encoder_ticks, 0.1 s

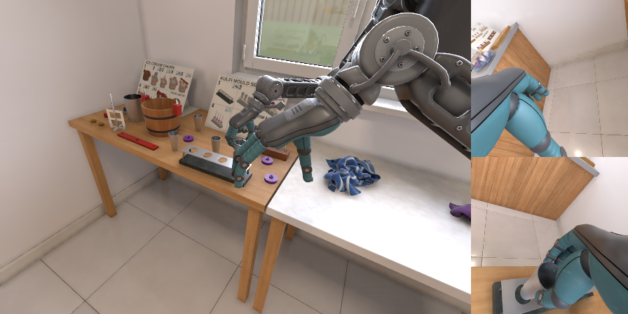R joints 9 20 -28 97 20 -58 2, 519 -119 160, 1 1 -100, 89 46 1, 37, tips 15 20 124, 24 72 126, 6 71 125, -10 42 59. L joints 2 38 -5 126 27 -84 25, 480 297 337, 0 0 -100, -100 0 0, 96, tips 15 12 123, 21 -106 124, 4 -106 125, -13 -107 122. Torso joints 546. Base. Camera 557 601 562, -3 -84 -54, -100 -1 6
2155,2271,1725,3150,2279,1388,2075,37,15,20,124,24,72,126,6,71,125,-10,42,59,2071,2475,1992,3485,2352,1096,2329,96,15,12,123,21,-106,124,4,-106,125,-13,-107,122,546,0,0,2048

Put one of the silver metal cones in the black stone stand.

2154,2262,1719,3115,2274,1420,2068,22,15,24,123,24,69,125,6,69,124,-10,42,58,2071,2475,1992,3485,2353,1096,2329,96,15,12,123,21,-106,124,4,-106,125,-13,-107,122,546,0,0,2048
